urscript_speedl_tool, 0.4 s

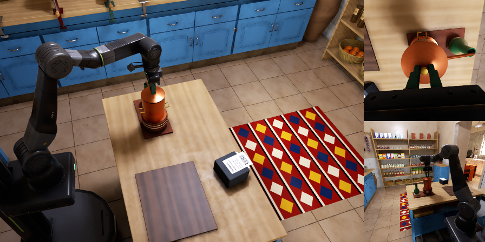R -118 959 1028, -1 100 0, -30 -1 95, 19. Base. Camera 1212, 1 75 66, 100 -2 0

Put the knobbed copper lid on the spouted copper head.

speedl(in_tool([0.001, 0.000, 0.014, 0.00, 0.00, 0.00]), a=5)
rq_move(163)
set_base([0.000, 0.000, 0.000])
